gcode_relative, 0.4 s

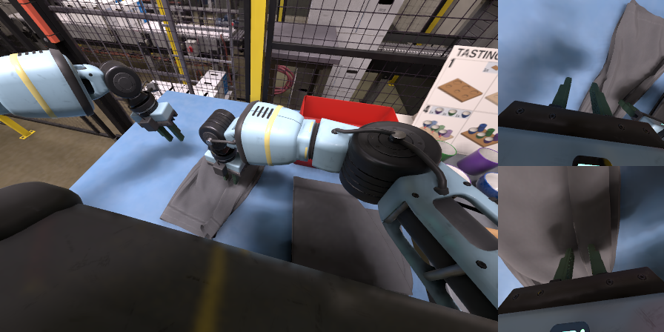R 446 147 32, -1 -5 -100, -20 -98 5, 28. L 514 362 103, 13 -21 -97, 7 -97 22, 36. Base. Head 14 54. Camera 183 18 503, 56 14 -81, 25 -97 0

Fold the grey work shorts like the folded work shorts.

T1 G91 G1 X0.8 Y0.2 Z-5.7
